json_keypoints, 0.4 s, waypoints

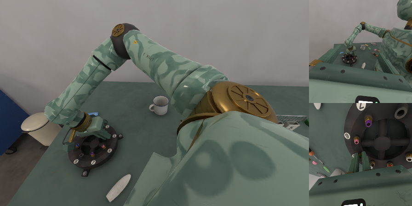R 424 -210 61, -24 -28 -93, 83 43 -34, 10. L 313 240 408, 10 -99 -7, -99 -10 -12, 110. Base. Head -61 44. Camera 105 -73 530, 35 -63 -69, -87 -48 0
{"right": {"points": [452.6, -176.4, 172.1, 411.6, -216.8, 65.7, 436.6, -203.7, 55.3]}, "left": {"points": [300.9, 359.0, 416.5, 249.2, 233.7, 400.7, 377.7, 246.1, 415.8]}, "base": [0.0, 0.0, 0.000], "head": [-1.065, 0.768]}

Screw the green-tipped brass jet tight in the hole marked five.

{"right": {"points": [453.2, -174.2, 172.7, 407.6, -216.2, 67.8, 442.5, -197.5, 53.6]}, "left": {"points": [301.0, 359.7, 416.2, 249.6, 234.3, 400.4, 378.0, 247.1, 415.6]}, "base": [0.0, -0.3, 0.001]}
